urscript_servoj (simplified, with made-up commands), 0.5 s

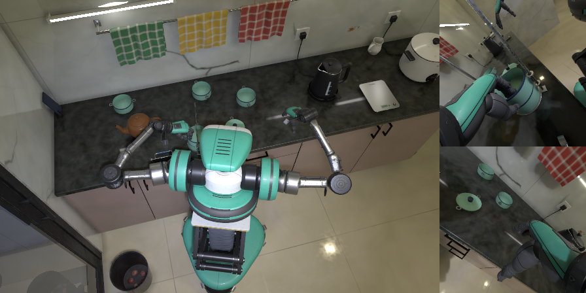R joints 67 98 -22 126 -73 75 -170, 419 -298 1045, 0 1 -100, 90 43 1, 96, tips 15 -12 123, 21 106 124, 4 106 125, -13 107 122, -28 104 102. L joints 95 110 -77 140 131 -52 -49, 349 225 928, 10 -22 -97, -39 89 -24, 8, tips 14 -33 124, 24 -55 125, 5 -56 125, -10 -42 57, -22 -41 52. Torso joints 161. Base. Camera -648 -70 2518, 52 6 -85, 11 -99 -1
right: servoj([1.1663, 1.7065, -0.3909, 2.2037, -1.2725, 1.3056, -2.9621])
right: rq_move(0)
right: set_thumb([0.015, -0.012, 0.123])
right: set_index([0.021, 0.106, 0.124])
right: set_middle([0.004, 0.106, 0.125])
right: set_ring([-0.013, 0.107, 0.122])
right: set_little([-0.028, 0.104, 0.102])
left: servoj([1.6531, 1.9276, -1.3495, 2.4432, 2.2908, -0.9007, -0.8617])
left: rq_move(233)
left: set_thumb([0.014, -0.033, 0.124])
left: set_index([0.024, -0.055, 0.125])
left: set_middle([0.005, -0.056, 0.125])
left: set_ring([-0.010, -0.042, 0.057])
left: set_little([-0.022, -0.041, 0.052])
set_torso([0.161])
set_base([0.000, 0.000, 0.0000])

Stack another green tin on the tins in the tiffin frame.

left: rq_move(191)
left: set_thumb([0.015, -0.028, 0.124])
left: set_index([0.024, -0.067, 0.125])
left: set_middle([0.006, -0.066, 0.125])
left: set_ring([-0.010, -0.040, 0.065])
left: set_little([-0.021, -0.039, 0.058])
